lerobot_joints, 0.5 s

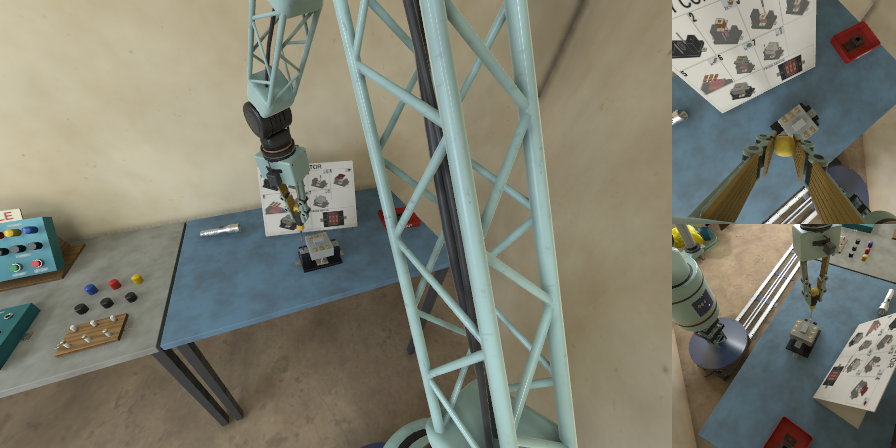R joints -10 25 111 -17 38 70, 745 64 239, 14 -16 -98, -73 -69 1, 31. Torso joints 143. Base. Head -20 38. Camera 61 180 725, 74 -27 -61, -34 -94 0
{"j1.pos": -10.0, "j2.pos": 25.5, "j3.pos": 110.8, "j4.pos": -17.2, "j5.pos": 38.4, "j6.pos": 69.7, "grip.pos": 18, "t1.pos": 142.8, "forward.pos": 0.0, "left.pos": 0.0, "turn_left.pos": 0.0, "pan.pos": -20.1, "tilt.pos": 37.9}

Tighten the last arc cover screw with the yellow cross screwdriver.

{"j1.pos": -10.7, "j2.pos": 27.7, "j3.pos": 106.7, "j4.pos": -16.9, "j5.pos": 45.4, "j6.pos": 92.7, "grip.pos": 0, "t1.pos": 142.7, "forward.pos": 0.0, "left.pos": 0.0, "turn_left.pos": 0.0, "pan.pos": -20.1, "tilt.pos": 37.9}
